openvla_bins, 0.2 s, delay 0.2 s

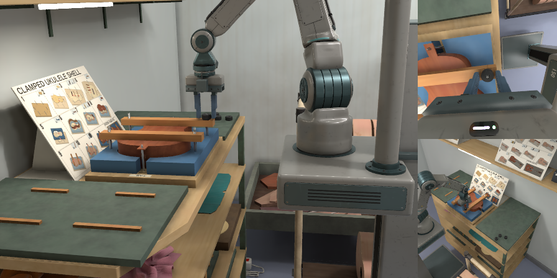R -8 -77 1452, 3 96 28, 97 4 -24, 37. Base. Camera 1346, -4 -96 -28

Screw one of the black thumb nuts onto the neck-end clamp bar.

128 128 128 128 126 127 86 128 128 128
